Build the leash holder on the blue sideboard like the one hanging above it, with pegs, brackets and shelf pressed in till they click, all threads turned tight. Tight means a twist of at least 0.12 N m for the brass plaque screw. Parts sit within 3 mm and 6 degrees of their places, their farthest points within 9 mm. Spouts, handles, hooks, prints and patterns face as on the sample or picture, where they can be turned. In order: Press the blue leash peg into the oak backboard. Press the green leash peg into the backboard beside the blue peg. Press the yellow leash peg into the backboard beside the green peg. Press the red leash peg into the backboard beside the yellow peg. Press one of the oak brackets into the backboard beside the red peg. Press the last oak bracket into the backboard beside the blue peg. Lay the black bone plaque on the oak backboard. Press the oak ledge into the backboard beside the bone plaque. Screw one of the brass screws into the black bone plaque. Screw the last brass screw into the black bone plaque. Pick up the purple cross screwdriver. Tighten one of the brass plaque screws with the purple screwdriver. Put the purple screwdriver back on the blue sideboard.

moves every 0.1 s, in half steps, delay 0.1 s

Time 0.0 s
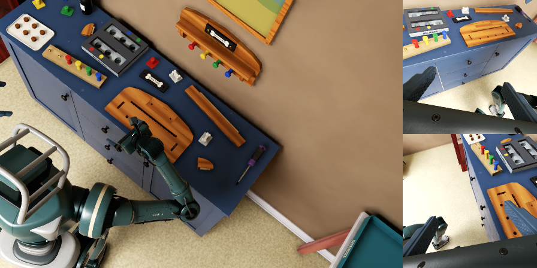C565 R478847396446565553567495574110e543867331 L377840417572563529536501407110e295864382

hold
B502502497
B509507488
B518513476
B526519464
B533524455
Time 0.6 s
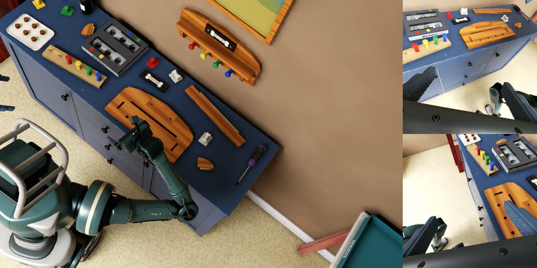C565 R479847399449565556571495570110e542867331 L380839424573563525531502405110e295864391

B539528448
B542530443
B543531441
B543530442
B541528445
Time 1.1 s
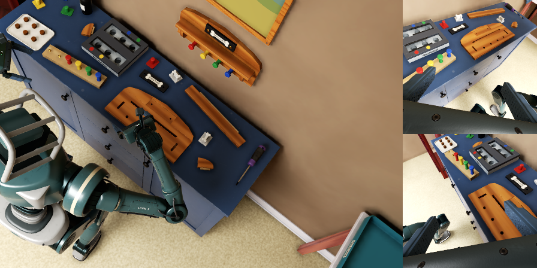C565 R485847409462565565584495554110e533867330 L393840455577563509510501401110e303864438

B537526450
B531523457
B524517467
B516511478
B507505490
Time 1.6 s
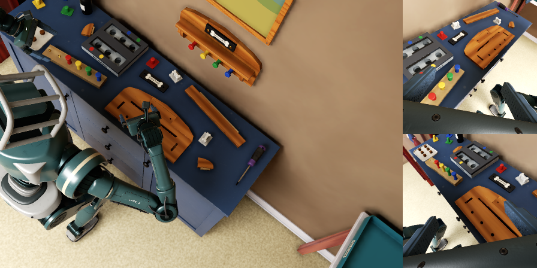C565 R491847417473566571592495539110e525867330 L409840477577563496494501400110e318864477

hold
hold
hold
hold
hold
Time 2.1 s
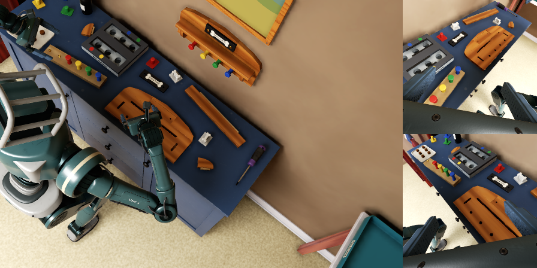C565 R492847417474565571592495538110e524867330 L410840478577563495493501400110e320864481

R526506493500502496500 L518516503500498500460
R557512489502504492500 L540536506500498502460
R579520484503506488500 L554554509500498504460
R593528481503506486500 L557566511500496502460
R599532479503506484500 L558574509498496502460
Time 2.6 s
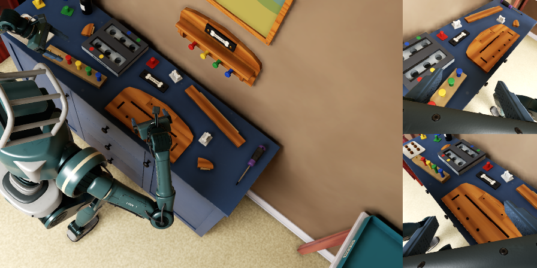C565 R505850414481566573593488535110e521869325 L419849479576565497495501400084e322864482

R599534479503508484500 L558578509498496502464
R595532479503508486500e478532491 L553582511500494502500
R589528481503506486500 L552586509500494502500
R577522484503506488500 L548586507500494502500
R561516487503504490500 L544582506500496504500
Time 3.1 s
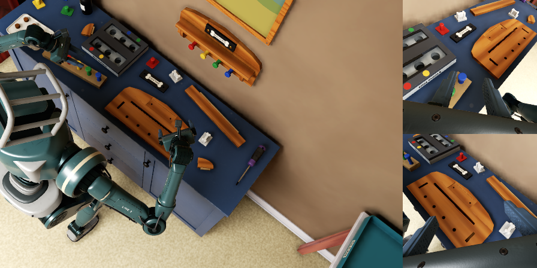C565 R531858409493565576592475530110e515878320 L434871482575566499499500400043e329875481

R542510492500504494500 L538574504500496504500
R528504496500502496500 L532564504500496502500
R514500497 L522550503500496500500
L516536501
L508518500
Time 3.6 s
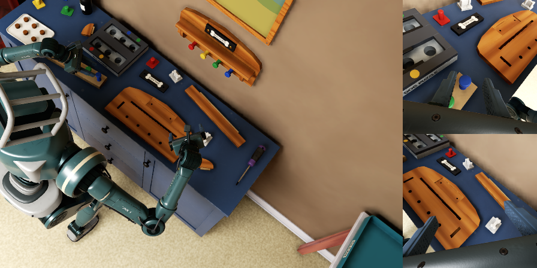C565 R540860407497564577592471528110e514879319 L442889483573568502502500400043e334884478

L502506500
hold
hold
L506518504500498502500
L512536507500496502500
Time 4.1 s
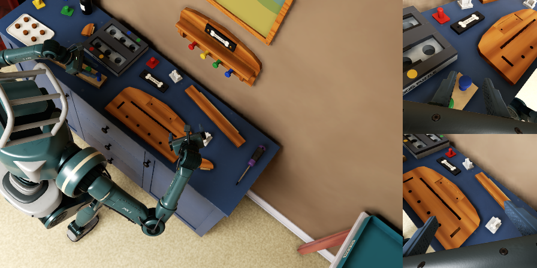C565 R539860407497564577592471528110e514879319 L443891483573568502503500400043e335886477

L514538505
L512534503
L512530501
L510526501
L508514500
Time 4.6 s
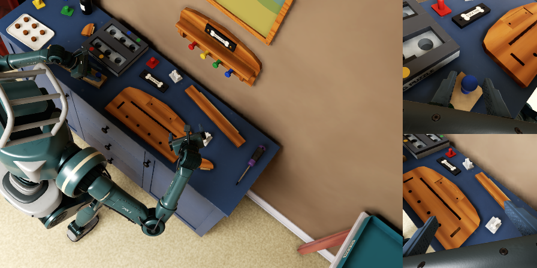C565 R539860407497564576592471528110e514878319 L447901484573569503504500400043e337889475

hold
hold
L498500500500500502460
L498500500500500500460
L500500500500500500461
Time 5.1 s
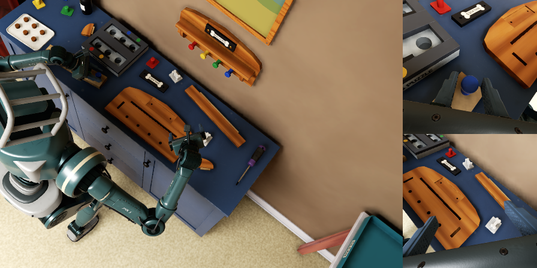C565 R539860407497564576592471528110e514878319 L447902484572569503504500400035e337890475

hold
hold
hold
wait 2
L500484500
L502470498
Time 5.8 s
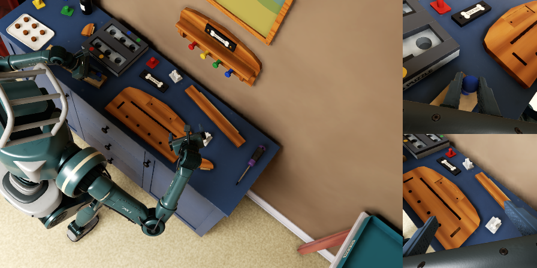C565 R539860407497564576592471528110e514879319 L447902484572569503504500400024e337890475

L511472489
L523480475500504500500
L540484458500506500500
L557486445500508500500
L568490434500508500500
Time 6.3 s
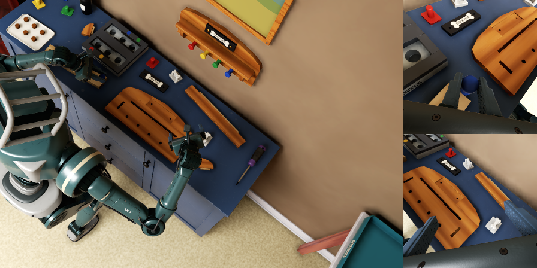C565 R539860407497564576592471528110e514879319 L454896477572569501501500400025e345891477

L572492428500508500500
L574492424500510500500e599520485
L574494424500510500500
L572496426500508500500
L572498426500510500500
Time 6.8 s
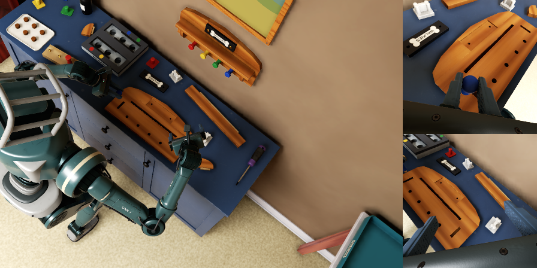C565 R539860407497564576592471528110e514878319 L475894457572569495492500400024e371896475

L574500426498510500500
L574500426498510500500
L572500426500510500500
L572502426500508498500
L574502426500508498500
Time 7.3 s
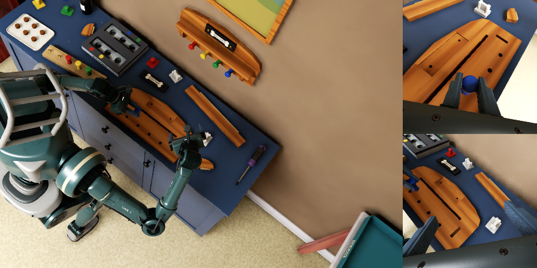C565 R539860407497564576592471528110e514878319 L495894436571570488483500401024e395895467

L572504426500510498500e569488452
L570506430500510498500e563484453
L566508434498508498500e555466477
R500500500 L553510445498506500500e546454499
L540514458500506500500e536456506
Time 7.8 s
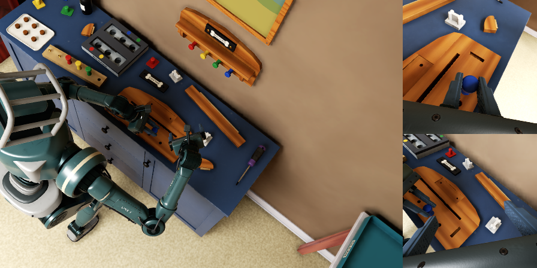C565 R539860407497564576592471528110e514878319 L515896417570569482475500403024e413889457

L527514473e522470505
L515512485498502500500e510484503
L506508494e502494502
hold
hold
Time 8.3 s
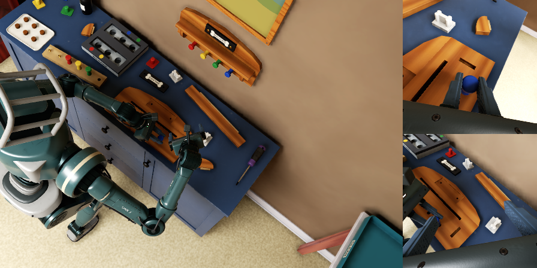C565 R539860407497564576592471528110e514879319 L520899412570569480473499404024e419882457

hold
L502506502500500498500
L504512504
L504514504
L502512502498500500500
L500514500
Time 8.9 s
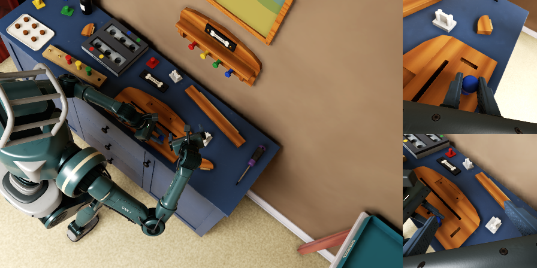C565 R539860407497564576592471528110e514879319 L521901412570568480473500404024e418883457

L500516500
L500514500
hold
hold
L500516500
L498526500
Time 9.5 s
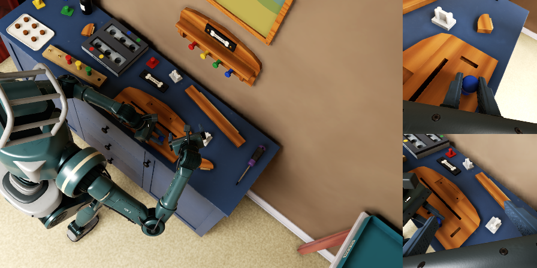C565 R539860407497564577592471528110e514879319 L521903412571568479473499404024e417884457

L498532502
L498536502
L498534502
hold
hold
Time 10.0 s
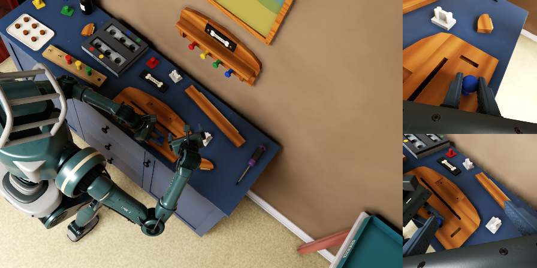C565 R539860407498564577591471528110e514879319 L521904412572566479472499404024e416885457

L498524502
L500514502
L500506502
L500500502
L500498500
hold
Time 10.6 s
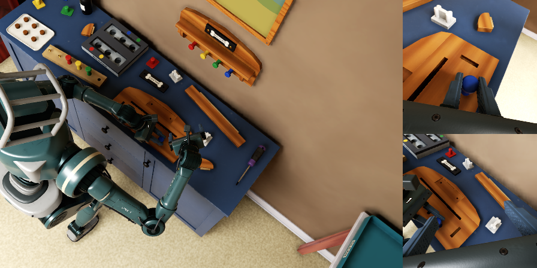C565 R539860407497564577592471528110e514879319 L521904412571568479473499404024e417885457

hold
L498506502
L498514502
L498510502
L498506502502500502511
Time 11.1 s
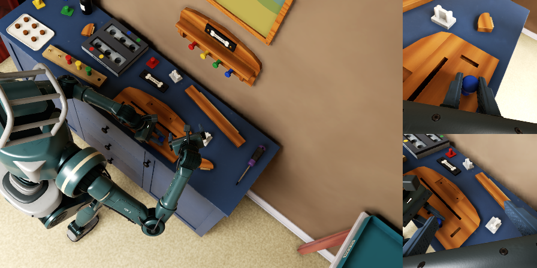C565 R539860407497564577592471528110e514878319 L521904412571567479473499404024e417885457

hold
L500502500
hold
L500496500
L490482503
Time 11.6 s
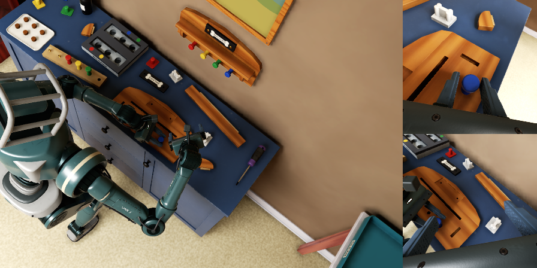C565 R539860407497564577592471528110e514879319 L521905412570568480473499404035e417885457

L482466505
L479462509
L477468513500498502508
L467476524500496502500
L454480538500496500500
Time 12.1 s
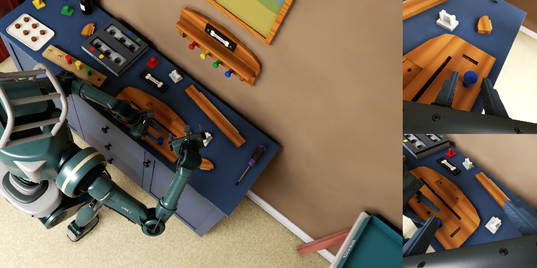C565 R539860407497564577592471528110e514879319 L515896415570568480474499404042e416883461

L437484555500494500500
L426486566500492502500
L420490572500492502500
L420492574500492500500
L418496574500492502500
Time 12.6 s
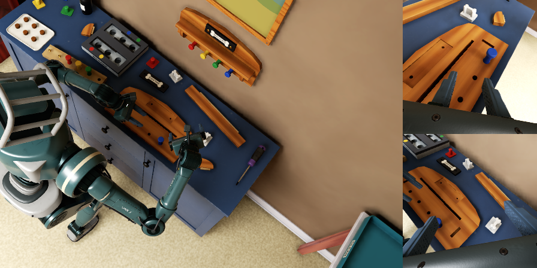C565 R539860407497564577592471528110e514879319 L496892431571568485480499402043e401885473

L418496574502490502500
L420496574502490500500
L420498576500492500500
L420500576500492502500
L420500574500492502500
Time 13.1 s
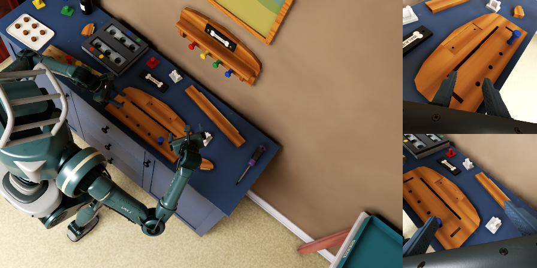C565 R539860407497564577592471528110e514879319 L473891452572569492489500401043e375884484

L420500574500492500500
L420500574500492500500
L422502574500492500500
L422504576500490500500
L424506574500490500500
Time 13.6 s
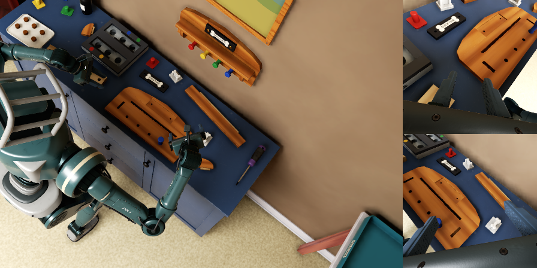C565 R539860407497564577592471528110e514879319 L451891473573569498497500400043e344877487

L430508568500492500500
L441508559500494500500
L453510550500494498500
L468512536
L483512521500498500500
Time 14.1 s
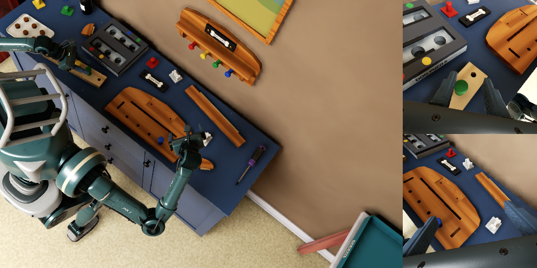C565 R539860407497564577592471528110e514879319 L434893489573568503503500400043e320864481

L493508512
L498504504
hold
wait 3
L502500498
hold
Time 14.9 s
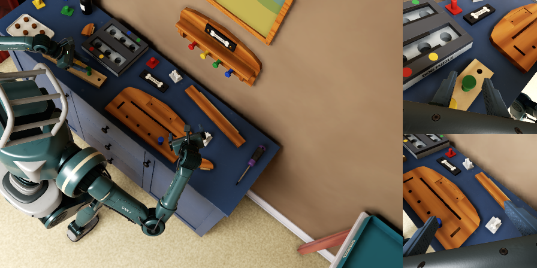C565 R539860407497564576592471528110e514879319 L432894491573568503504500400043e318862480

L500500498
hold
hold
hold
L504512500
L508526500
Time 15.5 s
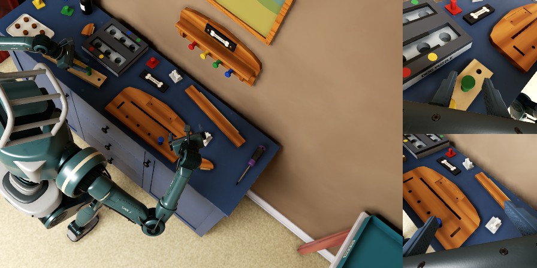C565 R539860407497564576592471528110e514879319 L432894491573568503504500400043e318862480

L510528499502500502500
L510524499
L510522501500498500500
L508520500
L504512500500500500500
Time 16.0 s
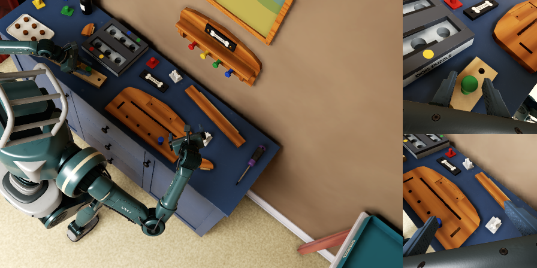C565 R539860407497564576592471528110e514879319 L435901491573568504505501400043e321866480

hold
hold
L500498500500500500460
L500498500500500500460
L500500500500500500460
L500500500500500500467
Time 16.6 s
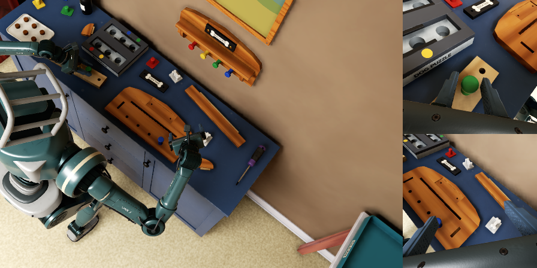C565 R539860407497564576592471528110e514879319 L436902491573569504504501400033e321867480

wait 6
L500500502
hold
hold
hold
L500484500
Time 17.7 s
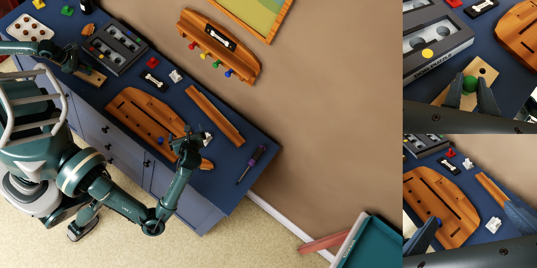C565 R539860407497564576592471528110e514879319 L436902491573569504504501400022e321867480

L502470498
L511472489
L521482477500502500500
L540486462500504500500
L555488447500504500500
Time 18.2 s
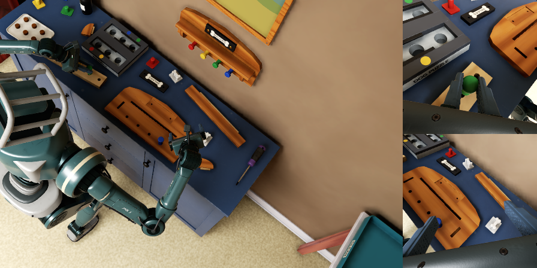C565 R539860407497564576592471528110e514879319 L438897488573569503504501400022e324868482

L568490436500504500500
L572490432500504500500e595546515
L574492430500504500500e600540509
L574496428500504500500e604538502
L572498430500504500500e602534496
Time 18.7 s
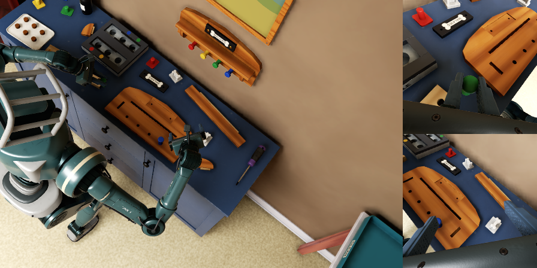C565 R539860407497564576592471528110e514878319 L456894471573569500500501400022e347881485

L572498430500504500500e603528490
L574498428500504500500
L574500428500504498500
L574502428500504498500
L574502430500504500500
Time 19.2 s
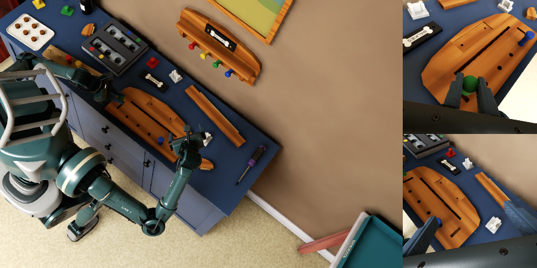C565 R539860407497564576592471528110e514879319 L477894451573569498496501400022e376888481

L574504430500504500500
L572506430500504500500
L570508432498504498500
L564508437498504498500
L551510451500504500500
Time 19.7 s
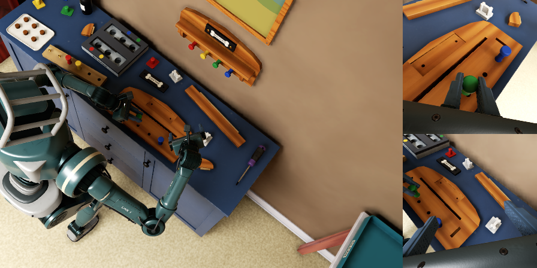C565 R539860407497564576592471528110e514879319 L498896432572569495492501400022e400889470

L540512462
L527512475500502498500
L515512485
L506508494
L502504498
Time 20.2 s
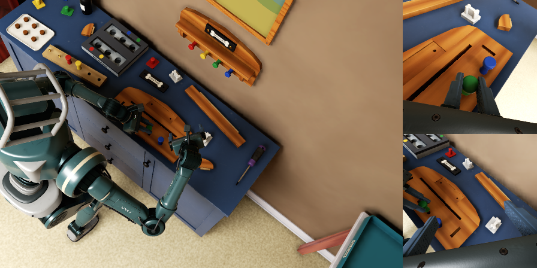C565 R539860407497564576592471528110e514879319 L508899422573568493490501401022e408889463

hold
hold
L500506500498500502500
L500510500
L500510498
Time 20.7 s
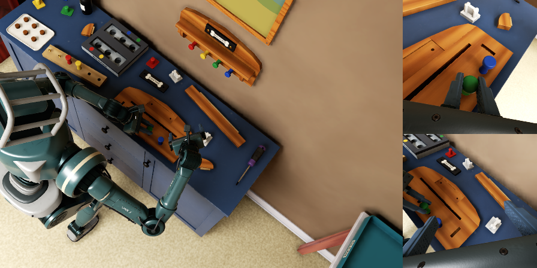C565 R539860407497564576592471528110e514879319 L508900422572569493490500400022e408889463

L500510500
L500514500
L500516500
hold
hold
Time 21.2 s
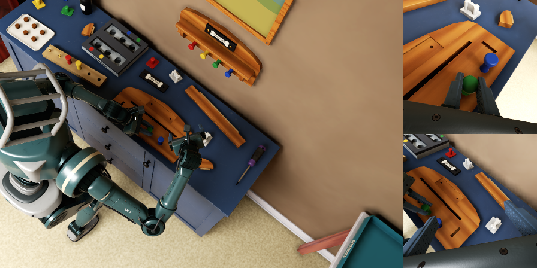C565 R539860407497564577592471528110e514879319 L508903422573568493490500400022e407890462

L498518500
L498526500
L498532500
L498534500
L496534500
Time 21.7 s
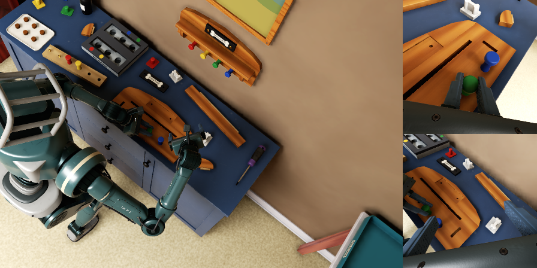C565 R539860407497564577591471528110e514879319 L508904422574567493490500401022e406891462

hold
hold
L498526500
L498516500
L498508500
L498500500
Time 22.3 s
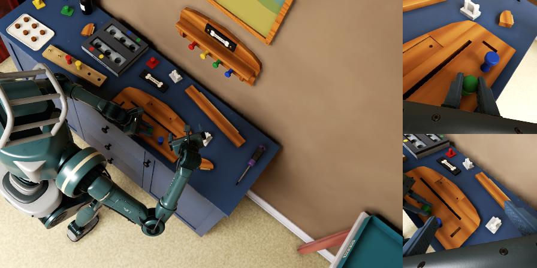C565 R539860407497564577592471528110e514879319 L508904422574567493490500401022e406891462

hold
hold
L498508500
L498514500
L498510500
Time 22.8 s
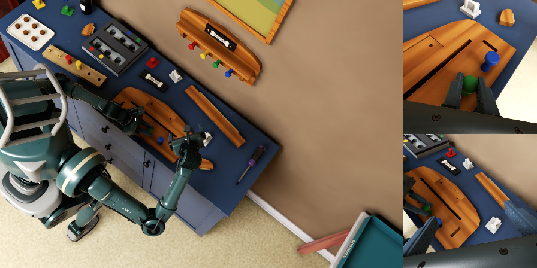C565 R539860407497564576592471528110e514879319 L508904422573568493490500401022e407891462

L500506500500500502513
hold
hold
hold
L498496500
